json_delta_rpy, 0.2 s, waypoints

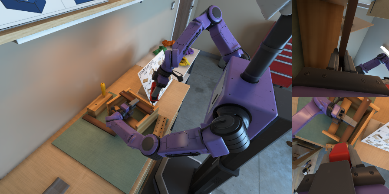R 413 46 323, 24 13 -96, 48 -88 0, 46. L 530 15 145, -20 -98 0, 0 0 100, 16. Base. Camera 218 633 874, 27 -66 -70, -89 -45 9

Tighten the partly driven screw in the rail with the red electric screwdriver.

{"right": {"position": {"x": 4.3, "y": -0.3, "z": -13.8}, "rotation": {"roll": -0.2, "pitch": 0.5, "yaw": -1.1}, "grip": 0.38}, "left": {"position": {"x": 2.2, "y": 0.6, "z": -7.0}, "rotation": {"roll": 0.3, "pitch": 0.0, "yaw": 0.1}, "grip": 0.00}, "base": {"forward": -0.1, "left": 0.0, "turn_left": 0.0}}
